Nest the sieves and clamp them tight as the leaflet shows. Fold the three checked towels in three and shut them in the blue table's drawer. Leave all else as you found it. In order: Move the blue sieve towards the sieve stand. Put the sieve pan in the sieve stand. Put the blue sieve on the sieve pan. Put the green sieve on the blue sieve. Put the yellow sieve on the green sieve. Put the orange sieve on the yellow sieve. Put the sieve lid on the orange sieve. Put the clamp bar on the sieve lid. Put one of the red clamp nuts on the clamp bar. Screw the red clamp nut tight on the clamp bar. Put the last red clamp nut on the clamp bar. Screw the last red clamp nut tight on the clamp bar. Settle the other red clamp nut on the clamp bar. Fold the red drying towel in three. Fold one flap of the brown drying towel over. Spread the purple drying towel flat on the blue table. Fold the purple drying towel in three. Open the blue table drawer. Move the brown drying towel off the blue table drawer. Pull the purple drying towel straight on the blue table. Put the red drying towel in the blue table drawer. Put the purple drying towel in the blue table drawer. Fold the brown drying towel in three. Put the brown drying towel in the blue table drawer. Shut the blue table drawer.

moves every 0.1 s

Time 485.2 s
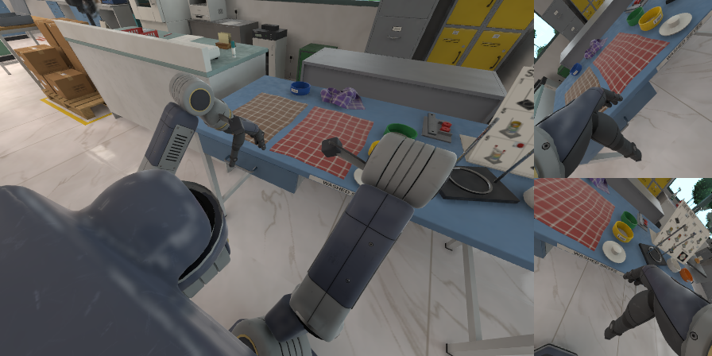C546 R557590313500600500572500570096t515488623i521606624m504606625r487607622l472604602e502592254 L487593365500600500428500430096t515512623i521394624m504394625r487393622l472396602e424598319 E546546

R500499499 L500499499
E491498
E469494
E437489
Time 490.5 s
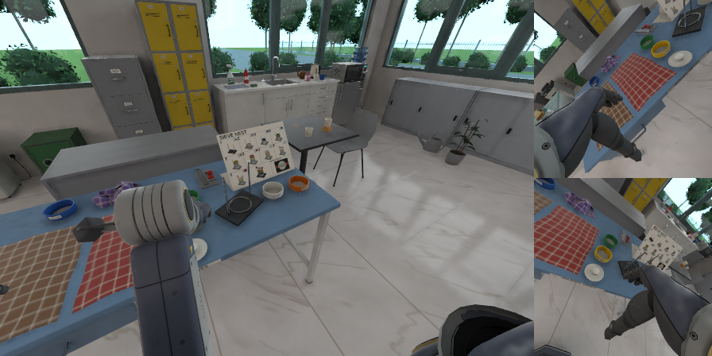C535 R459593322499600503476497597096t515488623i521606624m504606625r487607622l472604602e483598244 L378597282500600500526500403096t515512623i521394624m504394625r487393622l472396602e387602205 E485535

R513497518503503502500e502508518
R515496520504504502500e503509520
R517496522505505502500e504511522
R519496523505505502500e506512525
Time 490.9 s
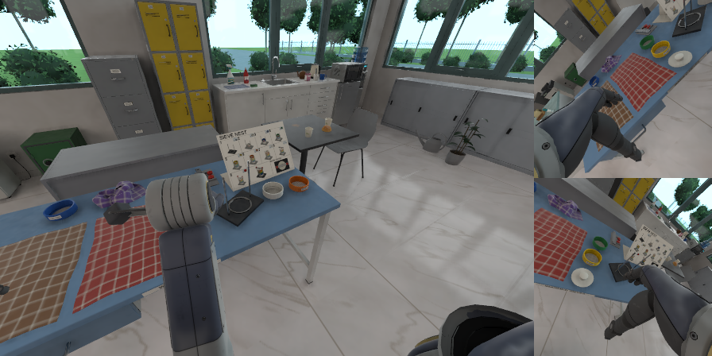C535 R464592331496600509482491598096t515488623i521606624m504606625r487607622l472604602e484602253 L378597282500600500526500403096t515512623i521394624m504394625r487393622l472396602e387602205 E485535

R522496525506505502500e509514528
R524496526506505502500e511514529
R527496526506505502500e514515530
R529497526507505501500e517516531
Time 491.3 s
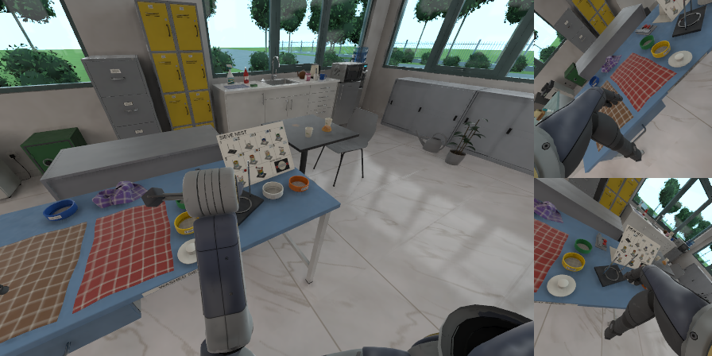C535 R474590343495598517490482598096t515488623i521606624m504606625r487607622l472604602e488608266 L378597282500600500526500403096t515512623i521394624m504394625r487393622l472396602e387602204 E485535

R531498525507505500500e520517531
R532499523506504500500e523517530
R534501522506504500500e528517529
R536503520506504499500e531518526
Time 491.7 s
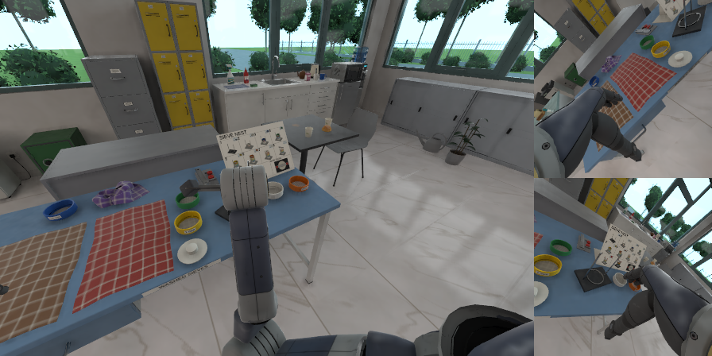C535 R486590353496596526496474596096t515488623i521606624m504606625r487607622l472604602e499615279 L378597282500600500526500403096t515512623i521394624m504394625r487393622l472396602e387602204 E485535

R537505517505503499500e534518524
R537507514504502498500e536518521
R536510512503502498500e538517516
R536512508502501498500e540517512
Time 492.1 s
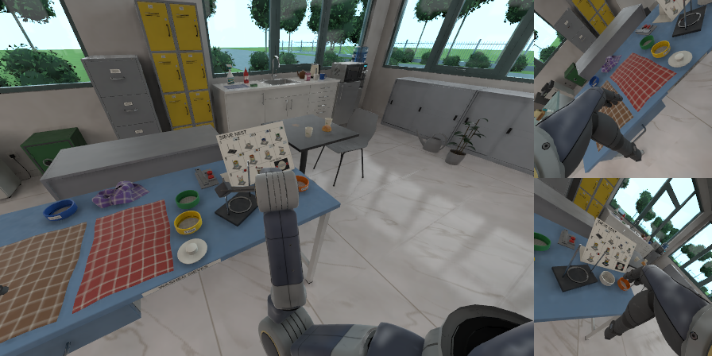C535 R501593361500594533499467594096t515488623i521606624m504606625r487607622l472604602e514623288 L378597282500600500526500403096t515512623i521394624m504394625r487393622l472396602e387602204 E485535

R536515505501501498500e541517508
R535518501500501498500e541516503
R534519498498500498500e540514499
R534519496497499498500e538511496
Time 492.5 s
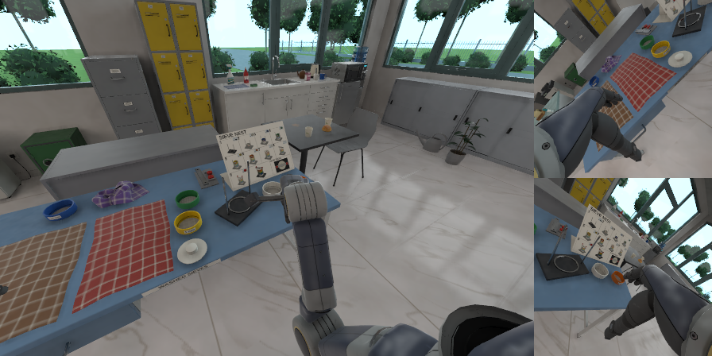C535 R516600362504594534499466594096t515488623i521606624m504606625r487607622l472604602e532630289 L377597282500600500526500403096t515512623i521394624m504394625r487393622l472396602e386602204 E485535

R533519494496499499500e535510493
R533518493496500499500e532508492
R533516492496500498500e529506493
R533514492495500498500e527504493
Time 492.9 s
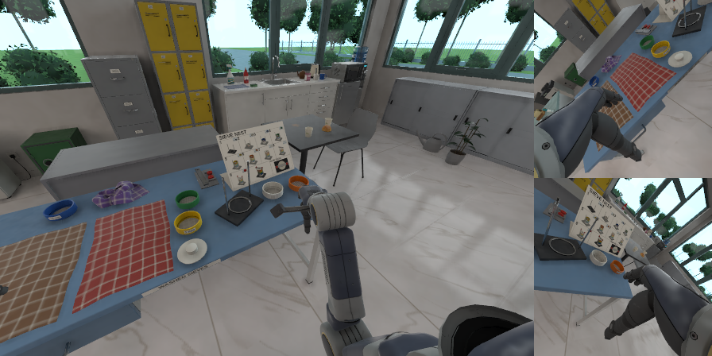C535 R532609360506596527497473596096t515488623i521606624m504606625r487607622l472604602e546634286 L377597282500600500526500403096t515512623i521394624m504394625r487393622l472396602e386602204 E485535

R532512491495500499500e525503493
R532512490495499499500e524502492
R531512489495499499500e522502490
R529510488495500499500e520501490
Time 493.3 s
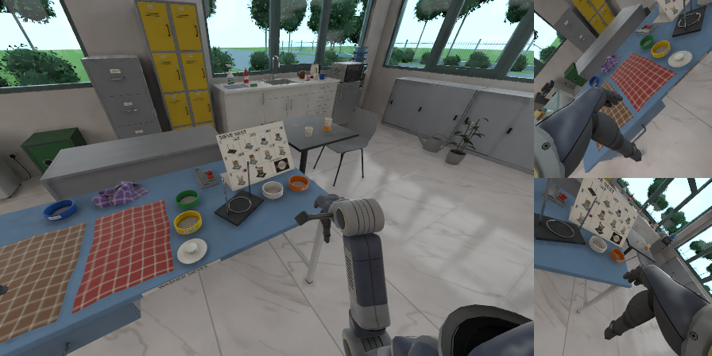C535 R546615355508598520496480598096t515488623i521606624m504606625r487607622l472604602e557635282 L377597282500600500526500403096t515512623i521394624m504394625r487393622l472396602e386602204 E485535

R527510486495500499500e518501489
R525511485495499499500e517501487
R523510485495499500500e515501487
R521509485495499501500e513501487
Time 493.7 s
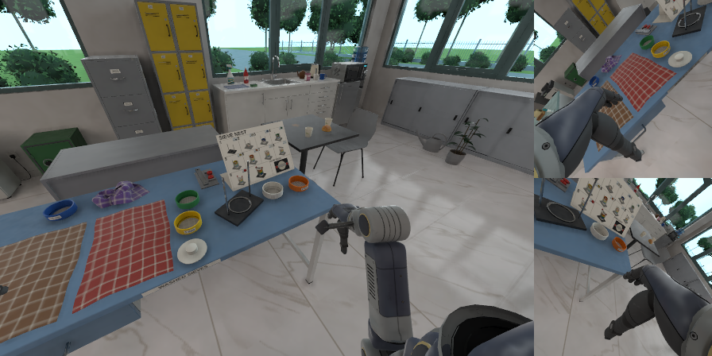C535 R556619349508599513495488599096t515488623i521606624m504606625r487607622l472604602e564636276 L377597282500600500526500403096t515512623i521394624m504394625r487393622l472396602e386602204 E485535

R519509484496499501500e511501487
R517508484496499501500e509501486
R515507484496499502500e508501487
R513506485497499502500e507501488
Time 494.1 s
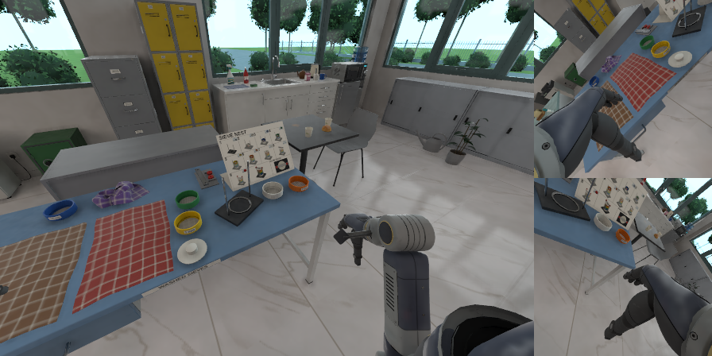C535 R563623343507600507493493600096t515488623i521606624m504606625r487607622l472604602e568637270 L377597282500600500526500403096t515512623i521394624m504394625r487393622l472396602e386602204 E485535

R511506486497499502500e506501488
R510505486497499502500e504500489
R508504487e503500490
R507504488498500502500e503501491
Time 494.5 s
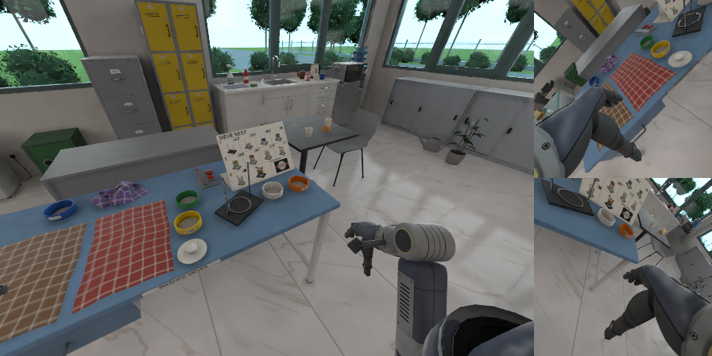C535 R567625337504600503492497600096t515488623i521606624m504606625r487607622l472604602e570637265 L377597282500600500526500403096t515512623i521394624m504394625r487393622l472396602e386602204 E485535

R506503490498500502500e502500492
R505503491498499501500e501500493
R504502492499499501500e501500494
R503501493e501501495
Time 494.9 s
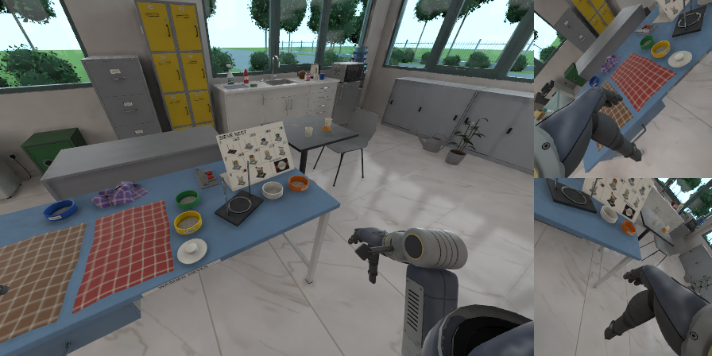C535 R569627333502600501491499600096t515488623i521606624m504606625r487607622l472604602e570637261 L377597282500600500526500403096t515512623i521394624m504394625r487393622l472396602e386602205 E485535

R503501495499500501500e501500496
R502501496499500501500e500500498
Re500500499
R501500498
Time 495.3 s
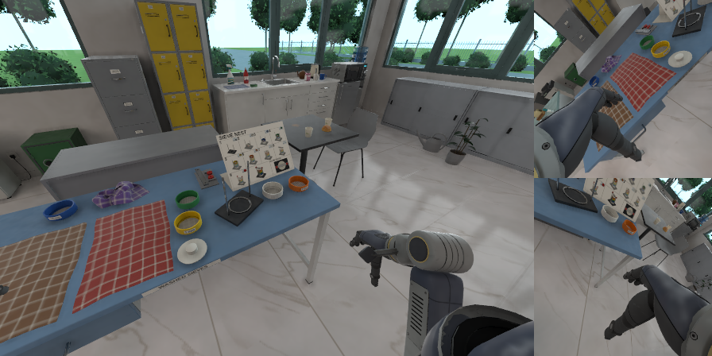C535 R570627331500600500491500600096t515488623i521606624m504606625r487607622l472604602e570637260 L377597282500600500526500403096t515512623i521394624m504394625r487393622l472396602e386602205 E485535

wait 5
R501500499
hold
hold
hold
E508512
E525539
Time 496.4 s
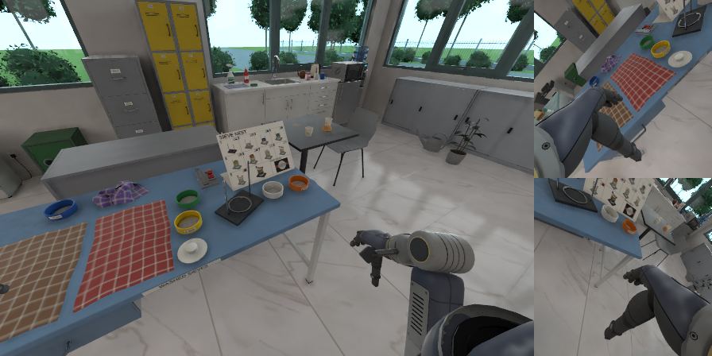C536 R570627330500600500492500600096t515488623i521606624m504606625r487607622l472604602e570637260 L378597283500600500526500403096t515512623i521394624m504394625r487393622l472396602e386602205 E485536

E546571
E562595
E565600
E555584
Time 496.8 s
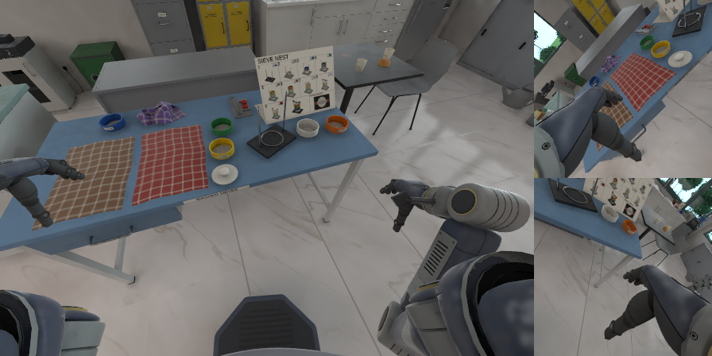C555 R591621316500600500514500599096t515488623i521606624m504606625r487607622l472604602e575631247 L393590313500600500503500400096t515512623i521394624m504394625r487393622l472396602e383595235 E498555

E534553
hold
hold
hold
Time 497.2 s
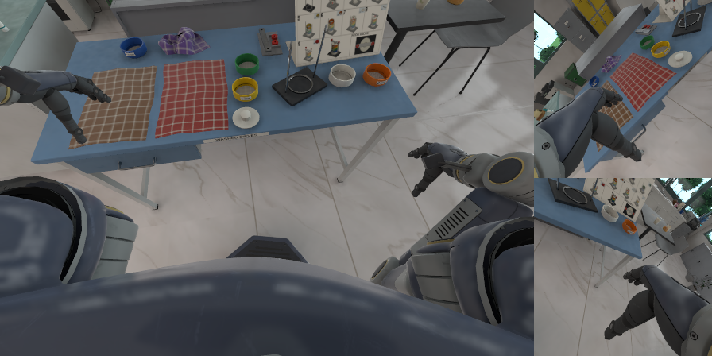C566 R600618308500600500526500597096t515488623i521606624m504606625r487607622l472604602e576628241 L403588328500600500492500400096t515512623i521394624m504394625r487393622l472396602e385593252 E505566

hold
hold
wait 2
B503504499
B509512497
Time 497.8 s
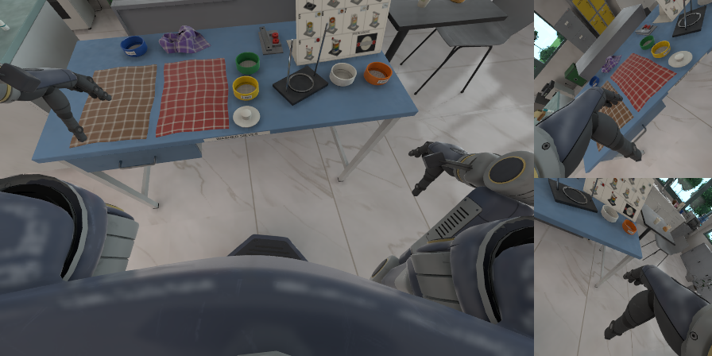C566 R600618308500600500526500597096t515488623i521606624m504606625r487607622l472604602e576628242 L403587328500600500491500400096t515512623i521394624m504394625r487393622l472396602e384593252 E505566

B515520494
R497499502 B521527492
B526533491
B530539490
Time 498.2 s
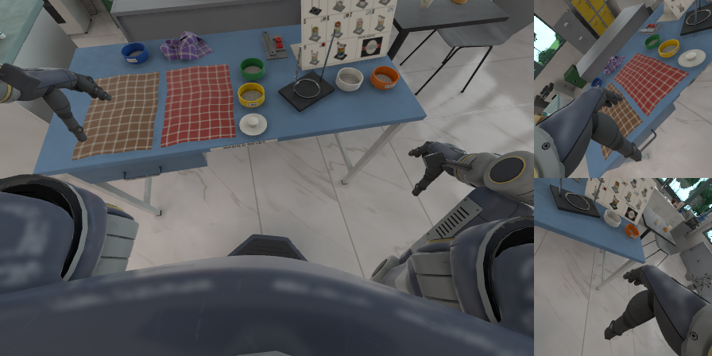C566 R600618308500600500526500597096t515488623i521606624m504606625r487607622l472604602e578628240 L403587328500600500491500400096t515512623i521394624m504394625r487393622l472396602e386593250 E505566

B533544488
B537548486
B540551486
B541553486
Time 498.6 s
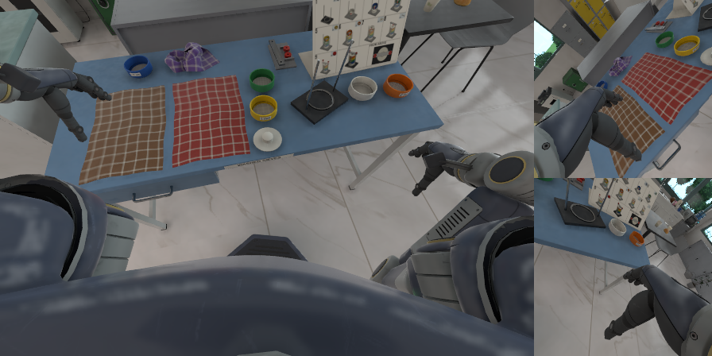C566 R600618308500600500526500597096t515488623i521606624m504606625r487607622l472604602e579628240 L403587328500600500491500400096t515512623i521394624m504394625r487393622l472396602e387592250 E505566

B541554485
B541554485
B541553485
B539550486
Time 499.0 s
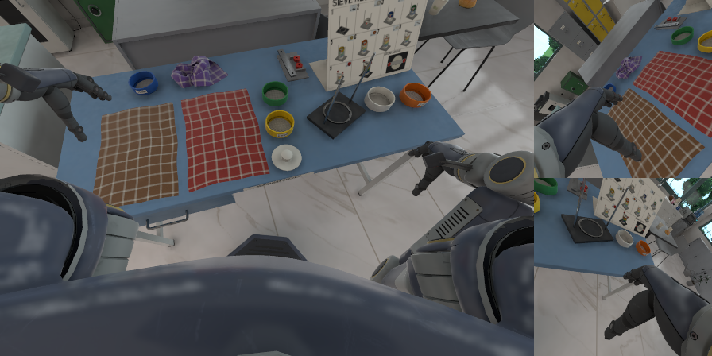C566 R601618308501600500526500597096t515488623i521606624m504606625r487607622l472604602e579628239 L403588328500600500491500400096t515512623i521394624m504394625r487393622l472396602e387592249 E505566

B536547487
B532542488
B528537490
B524531492
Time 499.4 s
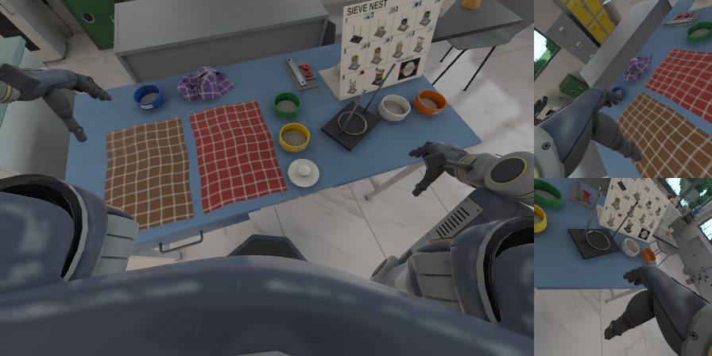C566 R601618307501600500526500597096t515488623i521606624m504606625r487607622l472604602e578628239 L403588328500600500491500400096t515512623i521394624m504394625r487393622l472396602e387592250 E505566

B518524493
B513517495
B507509497
hold
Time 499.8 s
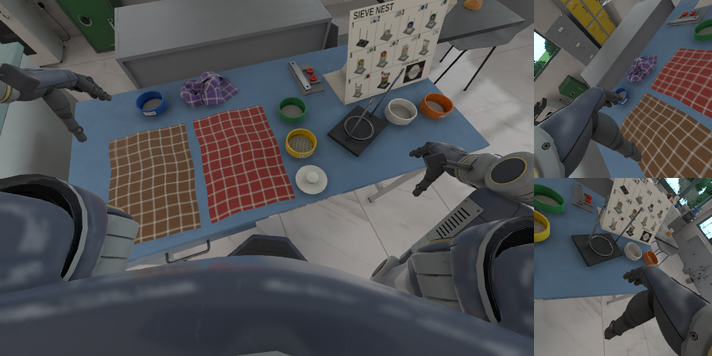C566 R601618307501600500526500597096t515488623i521606624m504606625r487607622l472604602e577628240 L403588328500600500491500400096t515512623i521394624m504394625r487393622l472396602e385592251 E505566

hold
hold
hold
hold
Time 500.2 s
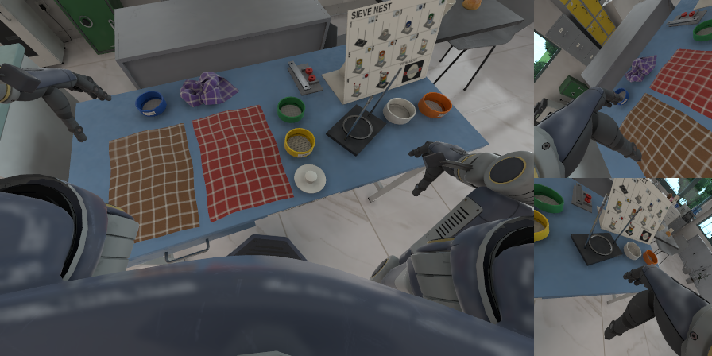C566 R600618308500600500526500597096t515488623i521606624m504606625r487607622l472604602e576628241 L403588328500600500491500400096t515512623i521394624m504394625r487393622l472396602e384592252 E505566

hold
hold
hold
hold
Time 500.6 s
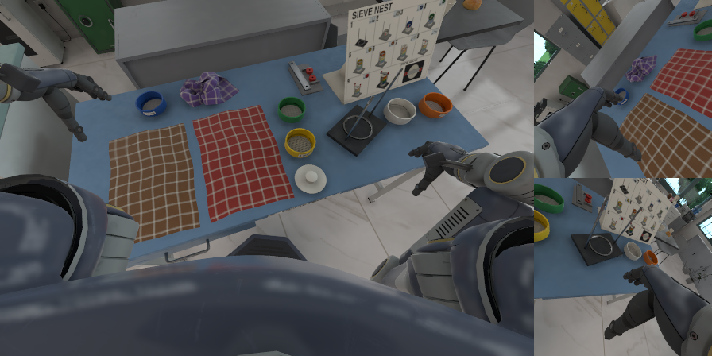C566 R600618308500600500526500597096t515488623i521606624m504606625r487607622l472604602e576628241 L403588328500600500491500400096t515512623i521394624m504394625r487393622l472396602e385592252 E505566

Lt500503499i500496498m500499499
Lt499510495i500489494m500492496r500496498l500498499
Lt499517491i500483490m500488493r500489494l499493495
Lt503519487i500479485m500481487r500481487l499487490
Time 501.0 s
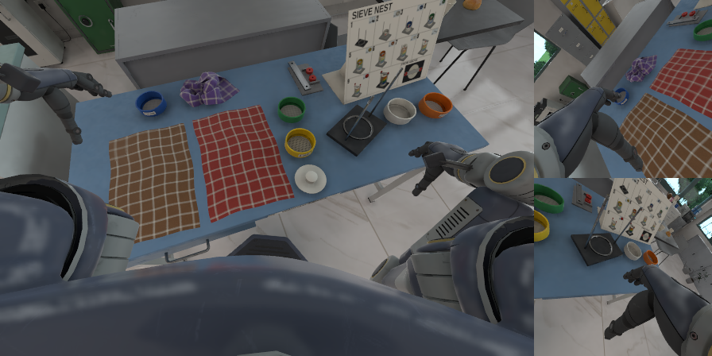C566 R600618308500600500526500597096t515488623i521606624m504606625r487607622l472604602e576628241 L403588328500600500491500400096t514526616i521383619m504384620r487385617l472392600e385592252 E505566

Lt500514488i500484487m500487489r500482486l499486488
Lt501508492i500491491m500491492l498486486
Lt499503496i500496495m500494495r500494495
Li500499498
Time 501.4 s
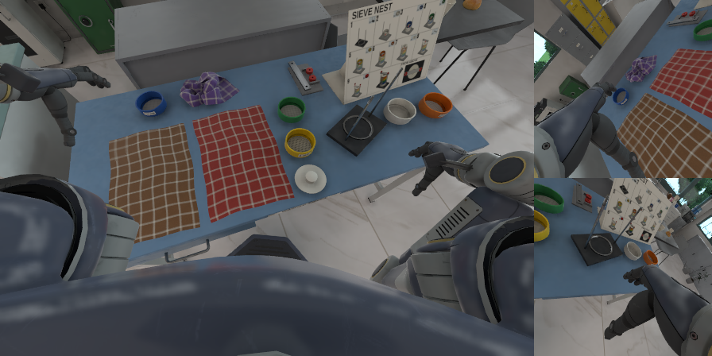C566 R600618308500600500526500597096t515488623i521606624m504606625r487607622l472604602e576628241 L403588328500600500491500400096t516536606i521370607m504371609r487370605l469376585e385592252 E505566

Lm500498499l500498498 E502499
E517486
E544463
E573439
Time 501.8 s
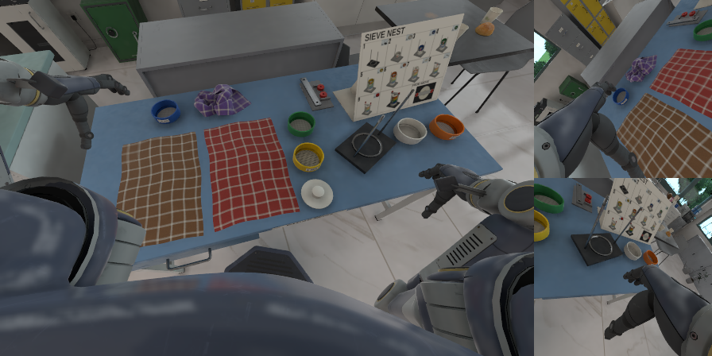C561 R607619296500600500536500593096t515488623i521606624m504606625r487607622l472604602e576629232 L413589337500600500481500402096t515536606i521370607m504369608r487369605l470376584e387594263 E511561

E587426
E580433
E553455
hold
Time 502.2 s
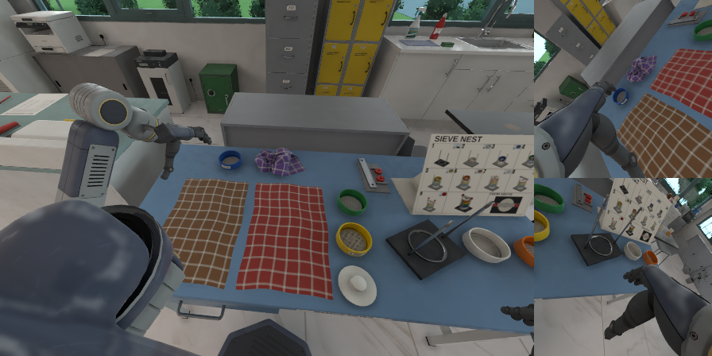C546 R621624257500600500563500578096t515488623i521606624m504606625r487607622l472604602e572634206 L448593355500600500452500412096t515536606i521370607m504370608r487369605l470376584e401598293 E529546

hold
hold
hold
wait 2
L501502504500499500500
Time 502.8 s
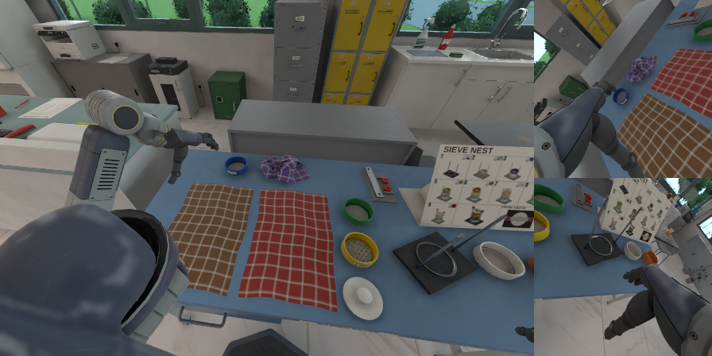C545 R621624254500600500564500577096t515488623i521606624m504606625r487607622l472604602e571634204 L451594356500600500450500413096t515536606i521370607m504370608r487369605l470376584e402599295 E530545

L502506510500498500500
L504511519500496500500
L506516528500494500500
L507520536500493500500
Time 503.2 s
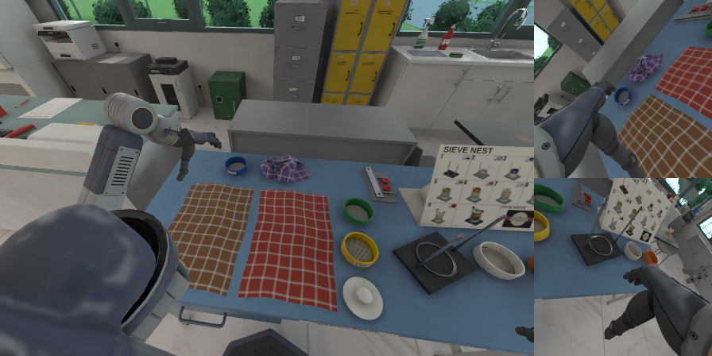C545 R621624254500600500564500577096t515488623i521606624m504606625r487607622l472604602e571634204 L453598365500600499455499411096t515536606i521370607m504370608r487369605l470376584e405600298 E530545

L508523541501492500500
L508525543501491500500e512502516
L508525543501491500500e512500517
L508524542501491500500e514499519
